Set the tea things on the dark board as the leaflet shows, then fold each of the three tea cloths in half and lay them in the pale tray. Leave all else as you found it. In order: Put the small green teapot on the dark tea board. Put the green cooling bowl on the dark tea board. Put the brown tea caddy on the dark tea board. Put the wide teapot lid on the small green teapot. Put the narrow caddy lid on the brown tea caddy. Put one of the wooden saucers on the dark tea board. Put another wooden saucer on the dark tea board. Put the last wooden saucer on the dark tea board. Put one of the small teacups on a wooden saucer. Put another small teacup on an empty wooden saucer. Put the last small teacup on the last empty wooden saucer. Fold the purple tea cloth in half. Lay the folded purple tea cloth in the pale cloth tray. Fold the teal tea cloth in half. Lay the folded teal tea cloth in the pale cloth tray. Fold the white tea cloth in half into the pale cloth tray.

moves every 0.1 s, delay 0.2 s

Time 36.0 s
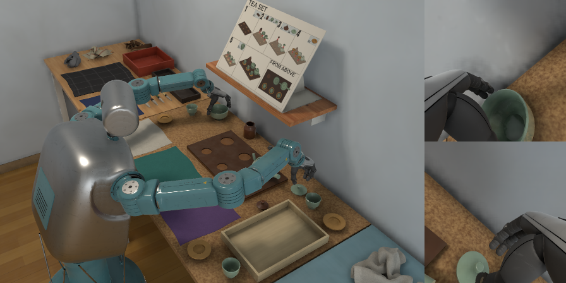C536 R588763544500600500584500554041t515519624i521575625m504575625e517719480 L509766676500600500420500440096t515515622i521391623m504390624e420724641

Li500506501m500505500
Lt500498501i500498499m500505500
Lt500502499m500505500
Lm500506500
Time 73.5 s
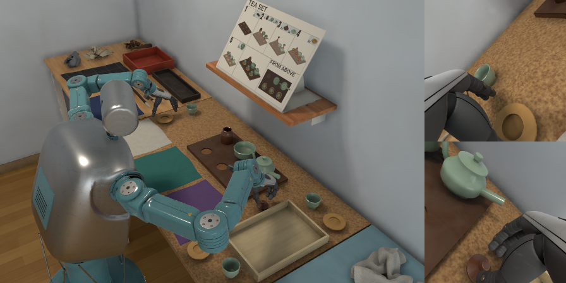C536 R551768522500600500582500557036t515521624i521572625m504572625e504722440 L443764666500600500413500451096t515513623i521397625m504392624e349727653

R500505499
R500503500
hold
hold
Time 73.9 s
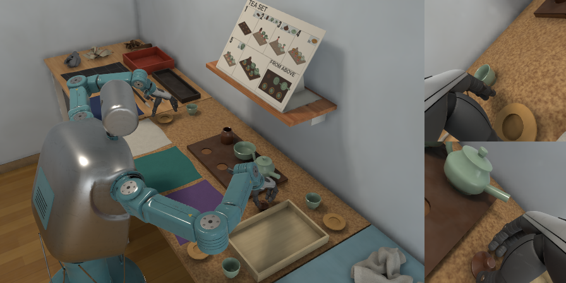C536 R551771522500600500582500557036t515521624i521572625m504572625e504723440 L443764666500600500413500451096t515513623i521397625m504392624e349727653

R500500500
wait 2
Rt500504500i500495500m500495500
hold
Rt500504500i500495500
Rt500504500i500495500m500495500
Ri500495500
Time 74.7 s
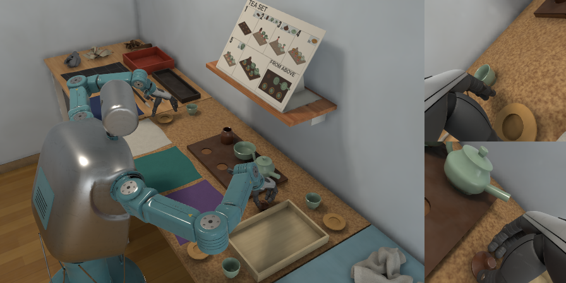C536 R551771522500600500582500557030t515524624i521569625m504568625e504723440 L443764666500600500413500451096t515513623i521397625m504392624e349727653

Rt500504500i500495500m500495500
Rt500504500i500495500m500495500
Rt500504500i500495500m500495500
Rt500504500i500494500m500495500
